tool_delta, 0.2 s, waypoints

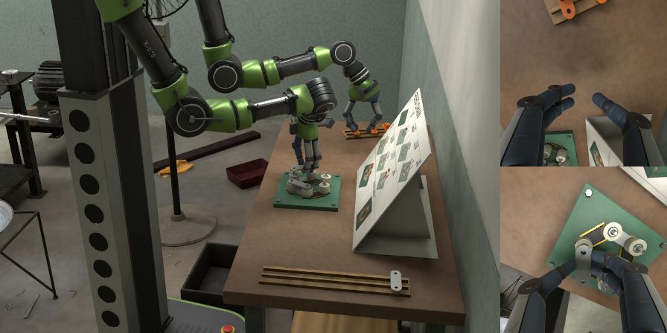R 131 754 1537, 0 100 0, 43 0 -90, 18, tips 0 -19 145, 12 18 146, -12 15 147. L 318 725 1729, 0 100 0, 94 0 -35, 25, tips 0 22 145, 12 -20 146, -12 -21 147. Base. Camera 820, -1 44 90, 100 3 0

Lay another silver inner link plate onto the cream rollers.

R500500505500500500486t500505499i500496499m500494498 L500500500500500500499t500500500i500500500m500500500 B500500500
